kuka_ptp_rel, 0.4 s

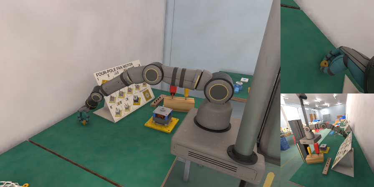R joints -8 77 5 45 -24 23 27, 701 109 16, 0 0 -100, 100 0 0, 15, tips 13 25 104, 20 54 105, 5 52 104. Torso joints 590. Base. Camera 2 741 577, 44 -80 -40, -87 -48 1

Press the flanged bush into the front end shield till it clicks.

PTP_REL {A1 0.23, A2 -2.77, A3 -0.15, A4 3.23, A5 0.01, A6 -0.47, A7 0.17}
GRIP(0.3)
